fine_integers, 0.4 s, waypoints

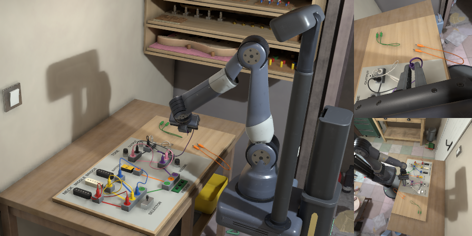R 398 -94 170, 13 -68 -72, -98 -18 -1, 11. Base. Camera -272 1505 1035, 37 -82 -43, -90 -43 5
39812,-9381,17016,19461,-16323,8004,1051,0,0,0

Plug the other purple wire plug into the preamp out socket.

37723,5130,15449,19534,-16087,7969,0,-4,0,-4
